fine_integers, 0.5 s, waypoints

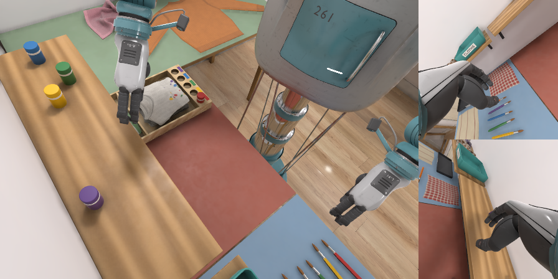R 522 -259 430, 13 -2 -99, 87 49 11, 46, tips 15 16 124, 21 77 125, 4 77 125. L 402 216 334, 8 -1 -100, -98 17 -8, 28, tips 15 -25 124, 21 -68 125, 4 -69 125. Base. Camera 740 12 866, -48 -21 -85, -55 83 11
52176,-25904,43024,15339,26033,793,4607,1492,1621,12433,2099,7710,12524,435,7747,12516,40232,21565,33379,-19805,23604,-929,2823,1539,-2534,12426,2110,-6841,12537,400,-6873,12512,0,0,0

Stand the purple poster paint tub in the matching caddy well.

69834,-21385,42126,12833,26760,1217,4602,1499,1632,12434,2096,7715,12521,428,7698,12509,40223,21571,33374,-19807,23614,-941,2801,1533,-2547,12426,2113,-6835,12539,398,-6943,12487,-5,-25,-1
